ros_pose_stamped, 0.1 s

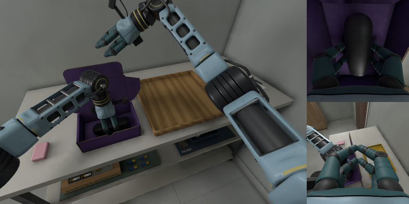R 634 4 327, 17 82 -55, 98 -20 0, 0, tips 19 -8 130, 19 5 130, -19 7 130, -19 -7 130. L 556 40 34, 0 -5 -100, -100 -7 0, 55, tips 19 35 131, 19 -36 131, -19 -36 131, -19 36 131. Base. Head -16 42. Camera 135 -23 520, 71 -20 -68, -28 -96 0
right_pose: {position: {x: 0.6336, y: 0.0036, z: 0.3266}, orientation: {x: -0.680, y: -0.557, z: -0.369, w: 0.301}}
right_gripper: {position: 0.0000}
right_thumb: {thumb_x: 0.0186, thumb_y: -0.0075, thumb_z: 0.1302}
right_index: {index_x: 0.0186, index_y: 0.0055, index_z: 0.1304}
right_middle: {middle_x: -0.0186, middle_y: 0.0065, middle_z: 0.1302}
right_ring: {ring_x: -0.0186, ring_y: -0.0065, ring_z: 0.1303}
left_pose: {position: {x: 0.5559, y: 0.0401, z: 0.0344}, orientation: {x: 0.731, y: -0.682, z: 0.018, w: 0.017}}
left_gripper: {position: 0.0551}
left_thumb: {thumb_x: 0.0186, thumb_y: 0.0354, thumb_z: 0.1310}
left_index: {index_x: 0.0186, index_y: -0.0359, index_z: 0.1309}
left_middle: {middle_x: -0.0186, middle_y: -0.0356, middle_z: 0.1309}
left_ring: {ring_x: -0.0186, ring_y: 0.0359, ring_z: 0.1309}
base: {forward: 0.0000, left: 0.0000, turn_left: 0.000}
head: {pan: -0.281, tilt: 0.741}

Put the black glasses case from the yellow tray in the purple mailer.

right_pose: {position: {x: 0.6330, y: 0.0051, z: 0.3264}, orientation: {x: -0.680, y: -0.557, z: -0.369, w: 0.301}}
right_thumb: {thumb_x: 0.0186, thumb_y: -0.0063, thumb_z: 0.1297}
right_index: {index_x: 0.0186, index_y: 0.0025, index_z: 0.1292}
right_middle: {middle_x: -0.0186, middle_y: 0.0034, middle_z: 0.1288}
right_ring: {ring_x: -0.0186, ring_y: -0.0034, ring_z: 0.1288}
left_pose: {position: {x: 0.5559, y: 0.0392, z: 0.0297}, orientation: {x: 0.731, y: -0.682, z: 0.020, w: 0.017}}
left_gripper: {position: 0.0585}
left_thumb: {thumb_x: 0.0186, thumb_y: 0.0384, thumb_z: 0.1310}
left_index: {index_x: 0.0186, index_y: -0.0389, index_z: 0.1309}
left_middle: {middle_x: -0.0186, middle_y: -0.0386, middle_z: 0.1309}
left_ring: {ring_x: -0.0186, ring_y: 0.0389, ring_z: 0.1309}
head: {pan: -0.280, tilt: 0.741}
